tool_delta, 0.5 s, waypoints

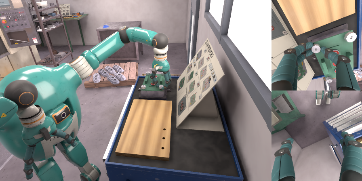R -303 460 388, 0 100 0, 59 0 80, 126, tips 0 -75 146, 12 74 147, -12 74 147. L 90 494 834, 0 100 0, -83 0 56, 20, tips 0 19 146, 12 -18 147, -12 -18 147. Base. Camera 1534, -4 52 85, 100 8 0

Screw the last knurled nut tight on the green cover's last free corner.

R500500500 L502499499500500380507t500503500i500496500m500496500 B500500500
